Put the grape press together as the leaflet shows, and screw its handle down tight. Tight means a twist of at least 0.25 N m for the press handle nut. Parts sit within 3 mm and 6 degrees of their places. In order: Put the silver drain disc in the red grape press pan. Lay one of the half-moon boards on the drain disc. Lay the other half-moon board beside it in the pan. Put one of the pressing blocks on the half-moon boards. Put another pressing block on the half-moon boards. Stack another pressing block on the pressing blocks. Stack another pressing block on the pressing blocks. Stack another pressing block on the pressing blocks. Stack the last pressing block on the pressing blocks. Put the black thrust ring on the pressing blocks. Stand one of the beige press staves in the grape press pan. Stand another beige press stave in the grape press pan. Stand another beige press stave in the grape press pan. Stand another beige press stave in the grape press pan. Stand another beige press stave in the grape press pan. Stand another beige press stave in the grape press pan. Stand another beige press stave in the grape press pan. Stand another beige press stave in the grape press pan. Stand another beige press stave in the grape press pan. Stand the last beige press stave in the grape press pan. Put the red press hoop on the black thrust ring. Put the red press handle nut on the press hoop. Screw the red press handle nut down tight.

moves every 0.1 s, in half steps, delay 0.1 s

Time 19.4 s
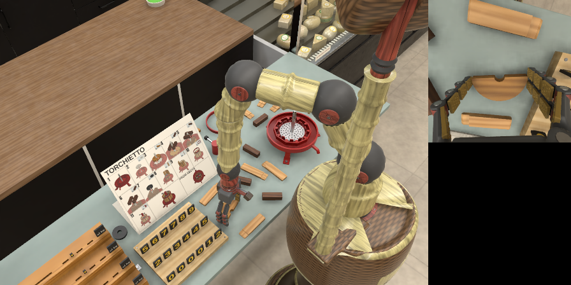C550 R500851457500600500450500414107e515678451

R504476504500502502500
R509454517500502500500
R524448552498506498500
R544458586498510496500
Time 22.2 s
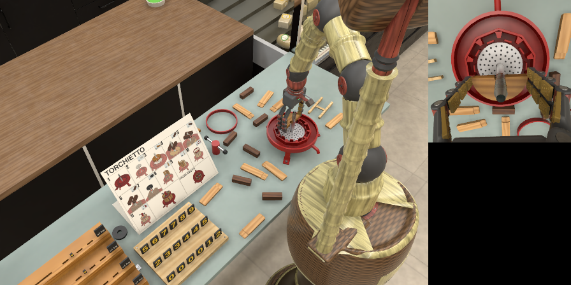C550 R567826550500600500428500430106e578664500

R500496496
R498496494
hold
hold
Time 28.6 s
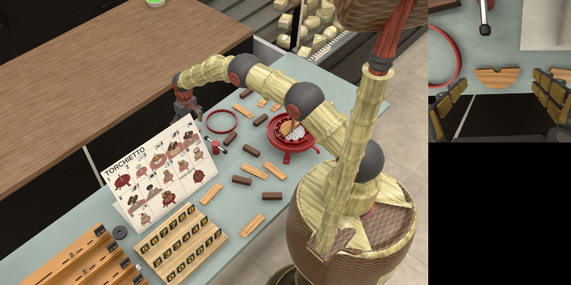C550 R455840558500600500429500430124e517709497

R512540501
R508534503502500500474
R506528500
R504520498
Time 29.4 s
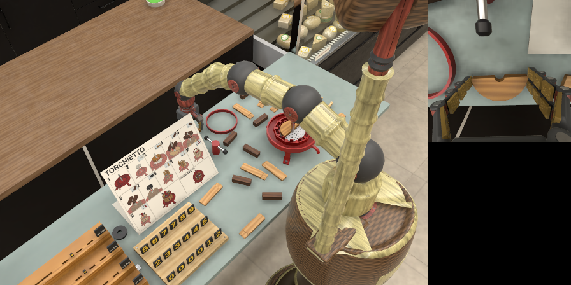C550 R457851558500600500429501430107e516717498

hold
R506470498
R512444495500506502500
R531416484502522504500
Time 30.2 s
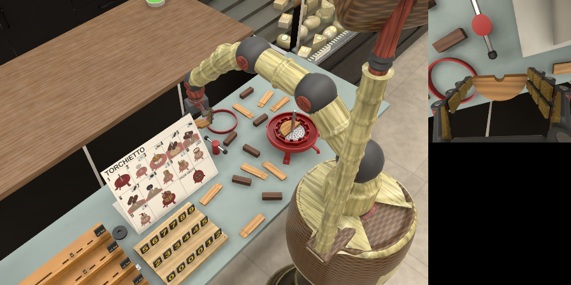C550 R469830552497600505410500457106e524691493

R603442464504580500500
R611454462504582498500
R615464463504580498500
R619474461502578498500
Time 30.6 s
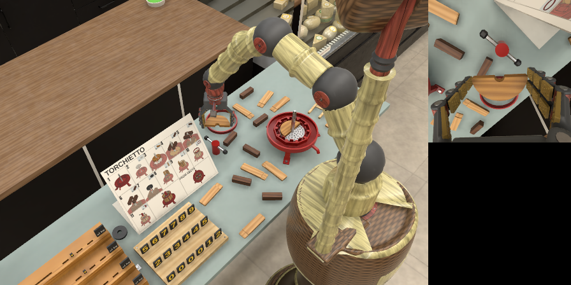C550 R491819544500599511401499514106e535671486

R622480459502576496500
R624488459500574496500
R622492459498570498500
R624496459498568500500
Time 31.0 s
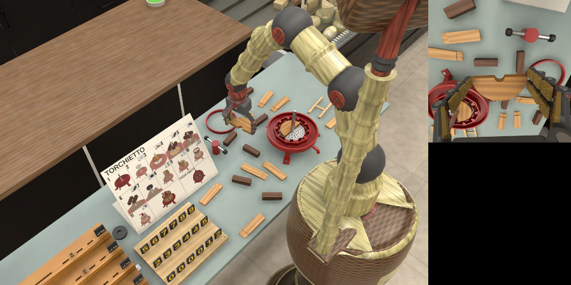C550 R516815535507599510423499564106e547660481

R624500457498566500500
R624504457498564500500
R623506461496562502500
R623508465498564504500
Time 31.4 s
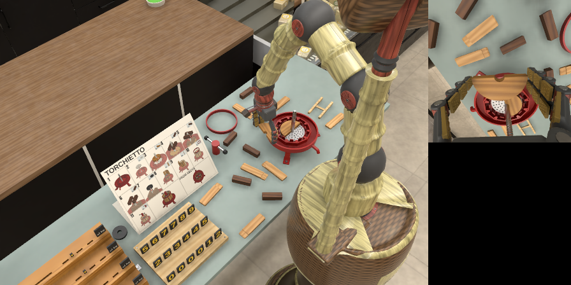C550 R542816525509600505461499592106e559655479

R623510469498566504500
R620514483498570506500
R610518501499576508500
R581520538502580506500
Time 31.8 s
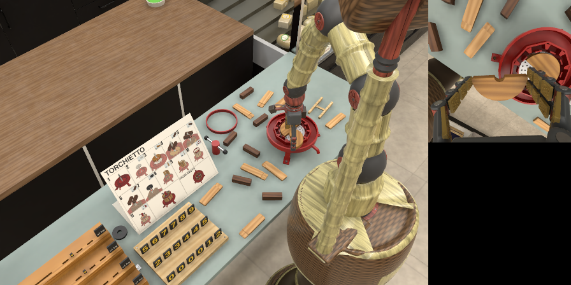C550 R570819521503600499519500598106e578653482

R547522572502578504500
R509522593502568502500
R487520593502556500500
R480512573504538500500
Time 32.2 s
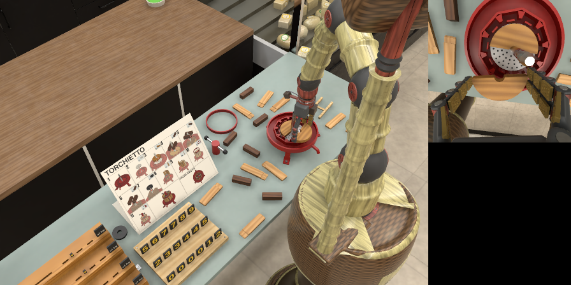C550 R575824535500600499561501579106e582659490

R484506545504524500500
R492500519504512500500
hold
hold
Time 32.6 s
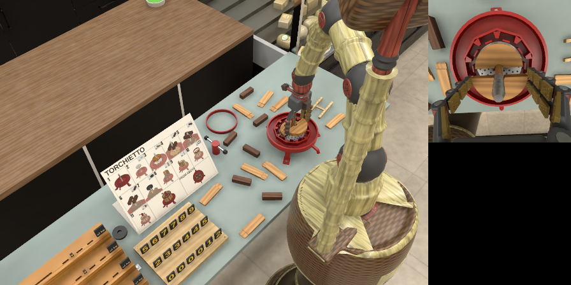C550 R572826545500600500573500569106e581664495

hold
hold
hold
R498496498
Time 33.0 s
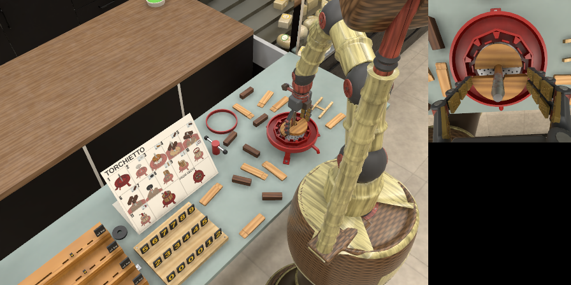C550 R572826545500600500573500569106e581664495

R496496496
hold
hold
hold
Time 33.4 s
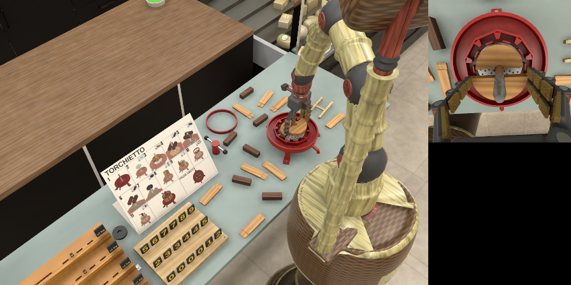C550 R572826545500600500572500569106e581664495

R498510500500500502500
R496522504
R496526502
R496520500500500500500
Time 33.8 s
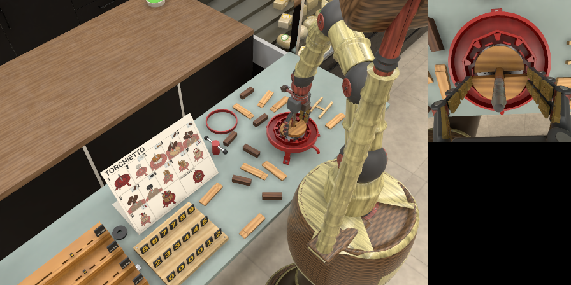C550 R571829545499600500572501569106e580666497

R498516496
R500514496500500500510
hold
hold
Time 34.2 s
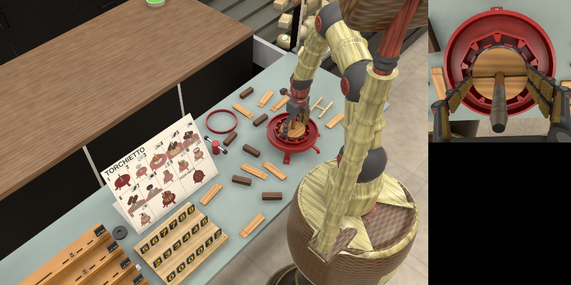C550 R571833546499600500573501569106e580670499

R500500496
hold
hold
hold
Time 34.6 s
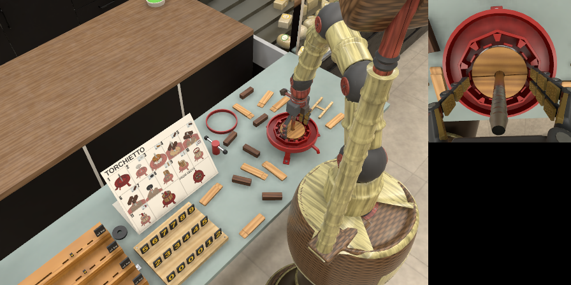C550 R571834545499600500572501569117e580670500

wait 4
R500496496
hold
hold
R500496498
R500492498
R500470498
R498448500500500500479
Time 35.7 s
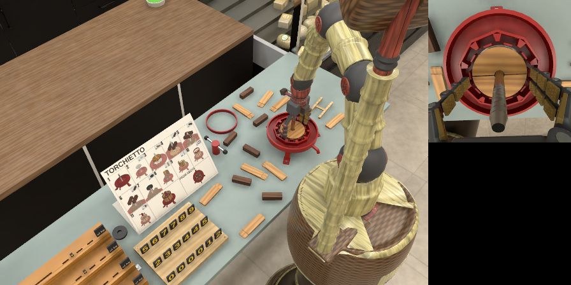C550 R571833545499600499572501569117e580670499

R487446515500498500500
R469462536
R443488566
R421510584
